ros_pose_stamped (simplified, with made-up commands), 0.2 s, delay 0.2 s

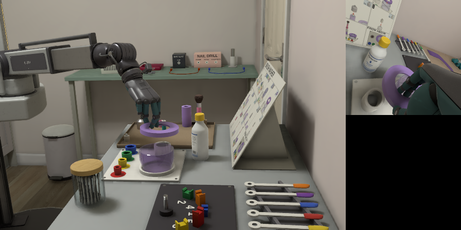R 574 -592 122, 0 1 -100, 51 -86 -1, 21, tips 15 28 122, 24 64 123, 6 65 122, -8 28 64, -17 31 56. Base. Camera 495 -1719 466, 13 95 -28, 99 -14 -4
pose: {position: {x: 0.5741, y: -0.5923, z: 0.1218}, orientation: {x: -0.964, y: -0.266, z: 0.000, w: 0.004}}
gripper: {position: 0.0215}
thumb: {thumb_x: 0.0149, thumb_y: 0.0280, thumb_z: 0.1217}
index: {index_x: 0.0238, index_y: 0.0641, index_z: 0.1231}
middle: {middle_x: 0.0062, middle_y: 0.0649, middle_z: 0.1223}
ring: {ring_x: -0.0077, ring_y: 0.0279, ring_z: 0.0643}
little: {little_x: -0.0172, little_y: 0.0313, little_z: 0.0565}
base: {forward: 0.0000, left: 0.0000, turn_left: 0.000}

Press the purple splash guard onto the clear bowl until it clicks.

pose: {position: {x: 0.5569, y: -0.6496, z: 0.1023}, orientation: {x: -0.964, y: -0.265, z: 0.000, w: 0.002}}
gripper: {position: 0.0064}
thumb: {thumb_x: 0.0179, thumb_y: 0.0509, thumb_z: 0.1131}
index: {index_x: 0.0221, index_y: 0.0520, index_z: 0.1200}
middle: {middle_x: 0.0057, middle_y: 0.0548, middle_z: 0.1185}
ring: {ring_x: -0.0077, ring_y: 0.0284, ring_z: 0.0629}
little: {little_x: -0.0166, little_y: 0.0312, little_z: 0.0577}
base: {forward: -0.0002, left: 0.0001, turn_left: 0.000}
